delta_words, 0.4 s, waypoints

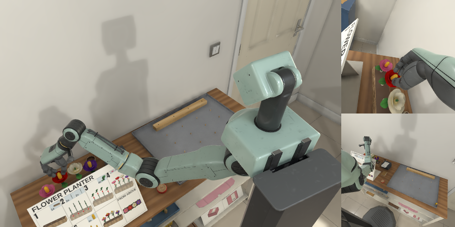R -503 999 719, 0 100 -1, -100 0 -7, 19, tips 19 37 149, 30 75 150, 8 75 150, -13 48 80. Base. Camera 1215, -1 67 74, 100 1 0

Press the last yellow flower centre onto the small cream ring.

R up 10 open 2t500498500i500503500m500502500r500500500 B500500500
